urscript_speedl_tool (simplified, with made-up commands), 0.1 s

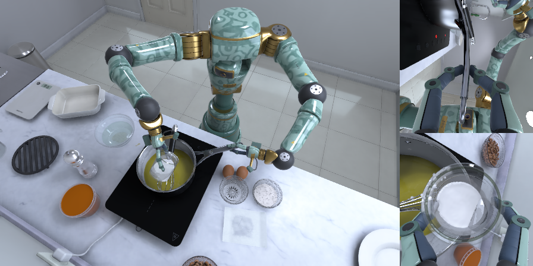R -112 590 258, 23 75 -62, -9 -62 -78, 57, tips 0 -37 96, 0 31 97. L 94 630 333, -94 12 32, -14 -99 -3, 1, tips 0 6 97, 0 -6 96. Camera 800, -1 85 53, 100 1 0

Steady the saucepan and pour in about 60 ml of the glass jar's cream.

right: speedl(in_tool([0.017, 0.021, -0.034, 0.45, 0.37, 0.44]), a=5)
right: rq_move(127)
right: set_thumb([0.000, 0.000, 0.000])
right: set_index([0.000, 0.000, 0.000])
left: speedl(in_tool([0.000, 0.000, 0.000, 0.00, 0.00, 0.00]), a=5)
left: rq_move(255)
left: set_thumb([0.000, 0.000, 0.000])
left: set_index([0.000, 0.000, 0.000])
